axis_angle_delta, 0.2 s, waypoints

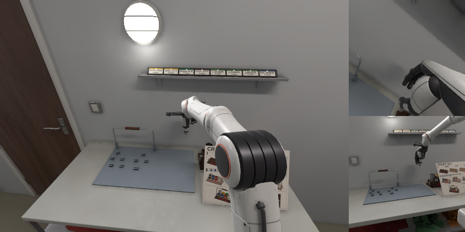R 817 156 255, 16 0 -99, 99 1 16, 36, tips 21 38 176, 33 95 178, 9 95 178, -14 57 94, -30 55 85. Base. Camera 33 163 785, 87 7 -49, 8 -100 0

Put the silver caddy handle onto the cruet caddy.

position: 0.0 -0.1 0.0; rotation: -0.99 -0.02 0.14 0.1; gripper: 3.6; thumb: 0.0 0.0 0.0; index: 0.0 0.0 0.0; middle: 0.0 0.0 0.0; ring: 0.0 0.0 -0.1; little: 0.0 0.0 0.0
base: 0.0 2.1 0.0
